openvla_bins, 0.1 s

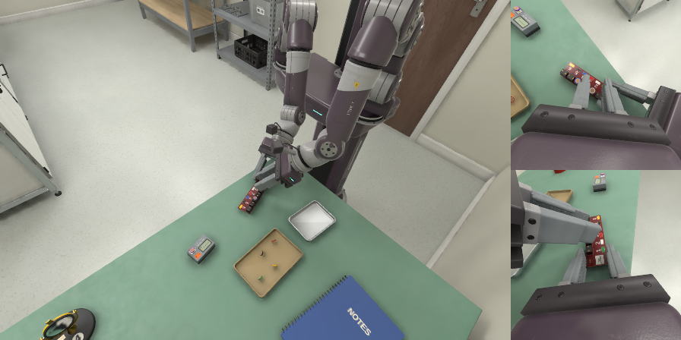R 24 29 775, -42 90 -11, -88 -37 30, 39. L 16 32 724, -72 42 55, 6 -76 65, 25. Camera 628, 2 -65 -76

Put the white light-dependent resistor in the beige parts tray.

128 128 128 128 128 128 79 128 129 128 128 128 128 68
